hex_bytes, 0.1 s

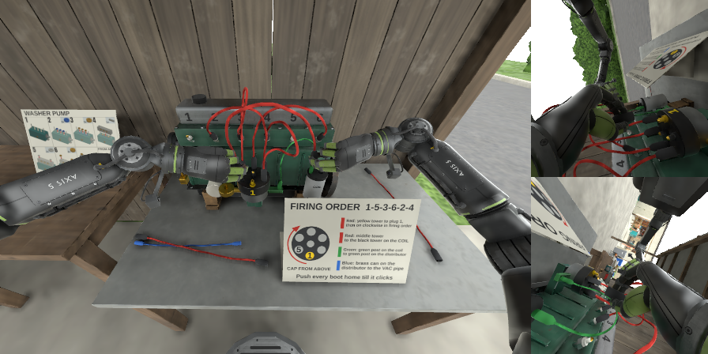R 146 294 417, -71 36 61, -63 5 -77, 14, tips 16 32 124, 24 60 125, 6 61 125, -10 43 56, -22 42 51. L -76 298 372, 51 48 71, -84 10 54, 13, tips 15 -32 124, 24 -59 125, 6 -60 125, -10 -43 56, -22 -42 51. Base. Head 0 41. Camera 678, 0 66 75, 100 0 0

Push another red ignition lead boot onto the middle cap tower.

7E47397E78117E07DCFFF8008008008008008008008008008008008008008008007668178987E1825844FFF8008008008008008007FB80F7FF800800800800800800800800800800800
